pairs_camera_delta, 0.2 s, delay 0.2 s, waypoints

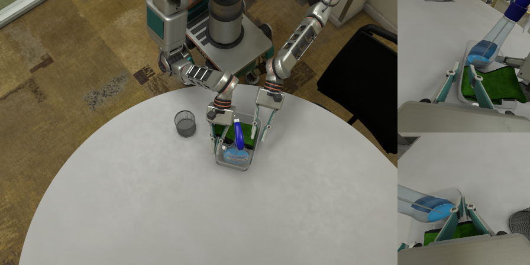R 66 66 1441, -11 91 39, -96 -20 21, 4. L 228 11 1440, -24 94 24, -96 -26 4, 26. Camera 1452, -4 -33 -94

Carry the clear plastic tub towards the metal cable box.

R: position x=-5 y=+18 z=-6 grip=-4 | L: position x=+11 y=-61 z=-53 rotation rx=+0.0 ry=-0.3 rz=-0.2 grip=+14
